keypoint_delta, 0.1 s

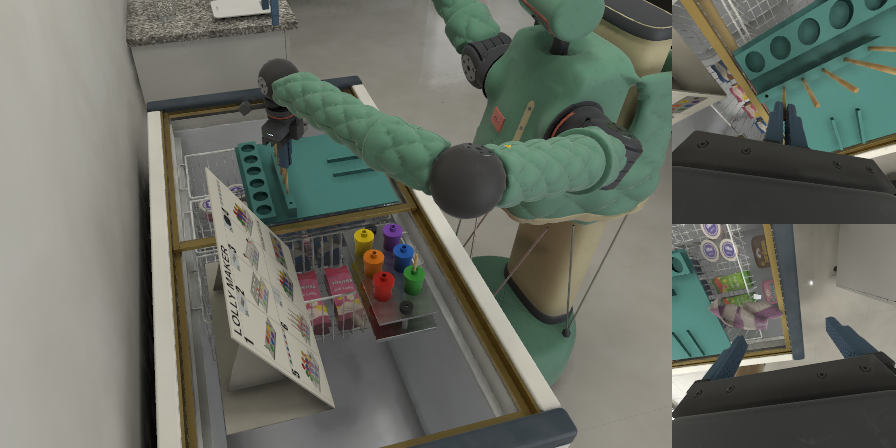R -189 633 1605, 0 100 0, -32 0 95, 110. L -118 775 1076, 0 100 0, 41 0 91, 5. Base. Camera 906, 0 67 74, 100 0 0

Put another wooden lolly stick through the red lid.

R500500500500500500500500500 L500494499497499497501499505 B500500500
